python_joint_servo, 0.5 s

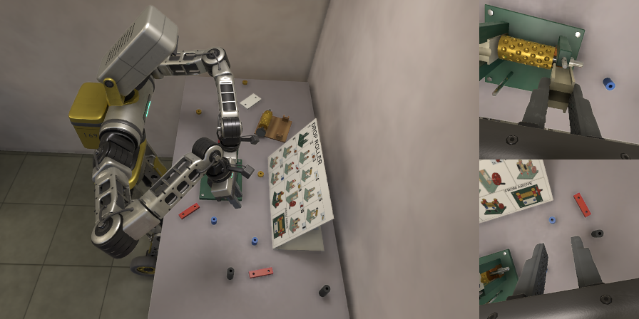R joints 134 69 -107 116 93 -93 -132, 427 -321 324, 41 -11 -90, -8 -99 9, 29. L joints 106 -5 -100 78 -72 83 82, 397 -106 184, 0 0 -100, 2 -100 0, 22. Torso joints 444. Base. Camera 393 -799 1166, 4 59 -80, 100 2 6
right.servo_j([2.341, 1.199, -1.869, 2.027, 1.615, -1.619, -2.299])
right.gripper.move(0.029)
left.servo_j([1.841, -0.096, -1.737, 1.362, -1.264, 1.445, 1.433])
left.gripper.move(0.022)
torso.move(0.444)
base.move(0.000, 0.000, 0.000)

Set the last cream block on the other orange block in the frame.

left.servo_j([1.827, -0.097, -1.749, 1.368, -1.277, 1.430, 1.438])
left.gripper.move(0.000)
